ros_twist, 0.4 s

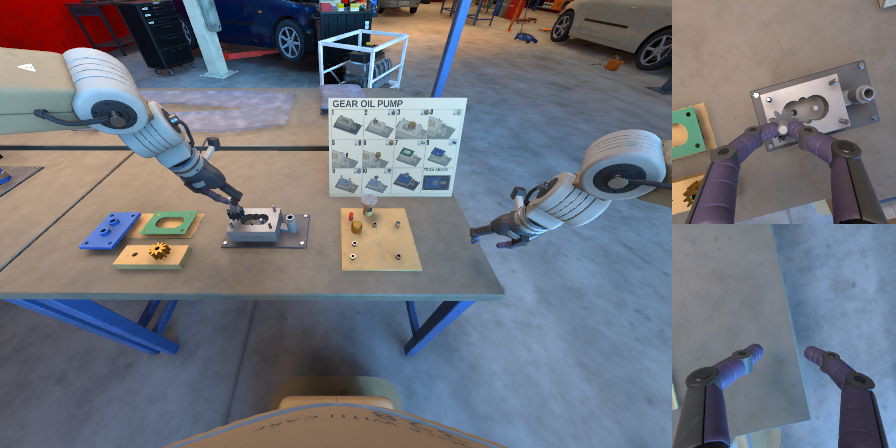R 455 -391 56, 34 -9 -94, -25 -97 0, 44, tips 0 -31 146, 0 30 147. L 529 271 131, 33 -9 -94, -23 -97 1, 6, tips 0 11 145, 0 -12 145. Base. Head 0 48. Camera 108 -1 517, 67 0 -75, 0 -100 0

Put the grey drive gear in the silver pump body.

right_twist: {linear: {x: 0.000, y: 0.000, z: 0.000}, angular: {x: 0.00, y: 0.00, z: 0.00}}
right_gripper: {position: 0.044}
right_thumb: {thumb_x: 0.000, thumb_y: 0.000, thumb_z: 0.000}
right_index: {index_x: 0.000, index_y: 0.000, index_z: 0.000}
left_twist: {linear: {x: 0.015, y: -0.046, z: -0.037}, angular: {x: 0.02, y: -0.06, z: -0.21}}
left_gripper: {position: 0.000}
left_thumb: {thumb_x: 0.000, thumb_y: 0.000, thumb_z: 0.000}
left_index: {index_x: 0.000, index_y: 0.000, index_z: 0.000}
cmd_vel: {linear: {x: 0.000, y: 0.000}, angular: {z: 0.000}}
head: {pan: 0.00, tilt: 0.00}
